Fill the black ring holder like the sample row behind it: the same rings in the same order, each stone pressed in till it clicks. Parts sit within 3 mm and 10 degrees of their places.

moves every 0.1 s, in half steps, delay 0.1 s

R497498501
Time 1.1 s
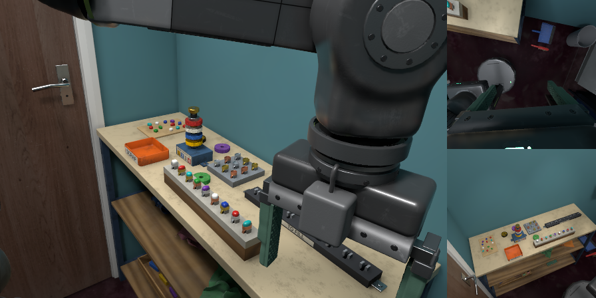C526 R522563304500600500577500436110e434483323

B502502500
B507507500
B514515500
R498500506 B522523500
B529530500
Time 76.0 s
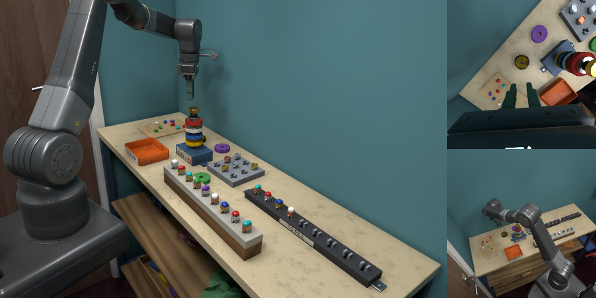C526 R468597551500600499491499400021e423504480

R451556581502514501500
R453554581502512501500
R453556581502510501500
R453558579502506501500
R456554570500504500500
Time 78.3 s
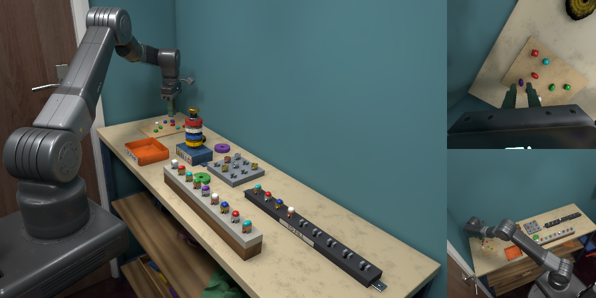C526 R448627585500600499476499403021e417530507

R501522498
R501516496
R499510497
hold
R501500498
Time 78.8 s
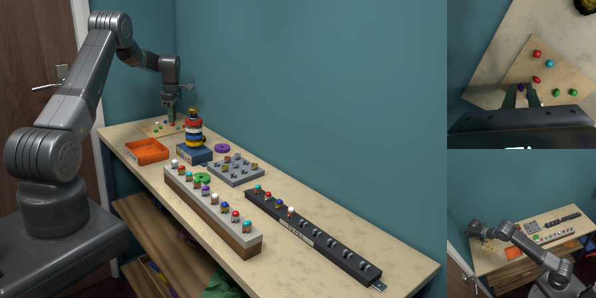C526 R448632585500600499476499403021e417532508

R501498496502500501479
hold
hold
hold
hold
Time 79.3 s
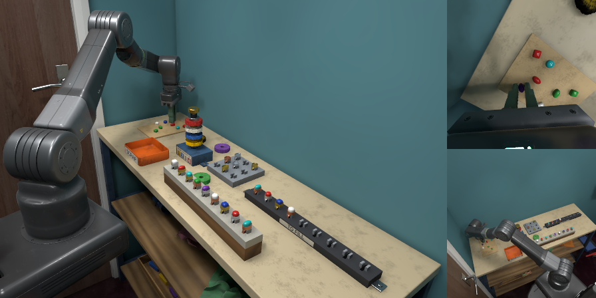C526 R448632585500600500476500403011e417532508

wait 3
R501482498
R501464496
R512446483
R524440464
R544448441500498500500
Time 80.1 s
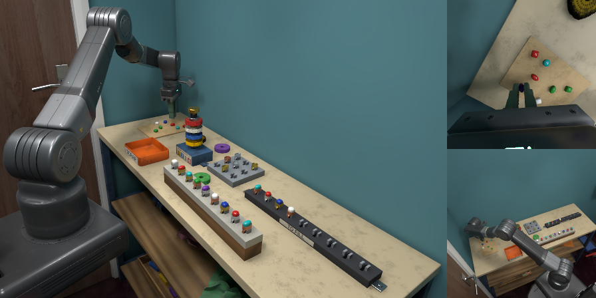C526 R450624583500600500476500403010e418525503

R557464422498494499500
R564478413498490499500
R564486412500488500500
R566492412500482500500
R566494412500476500500
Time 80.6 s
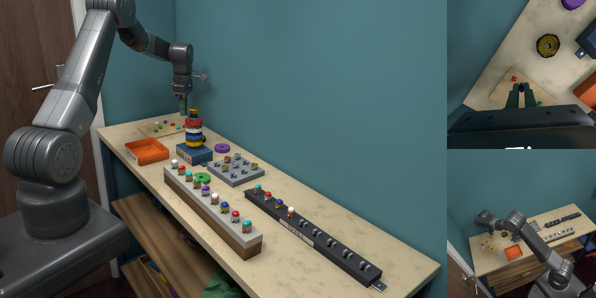C526 R465617562500600500484500401010e426513490

R564496412498472499500
R565496410498468499500
R564496412500464500500
R566496412500462500500
R564494412500462500500
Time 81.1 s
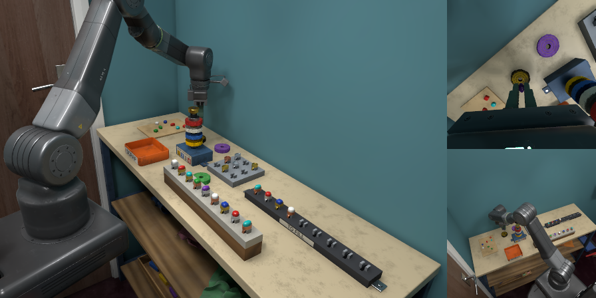C526 R483616539500600500513500401010e434506478

R564496412500462500500
R564496412499462497500
R566500412499464497500
R564502413500470500500
R561506415500474500500
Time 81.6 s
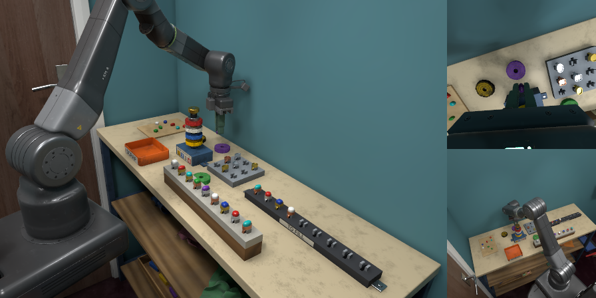C526 R501616516500600500546500411010e443503468

R554512425498478499500
R545518439498484499500
R529522461500490500500
R513518479501492498500
R503512490
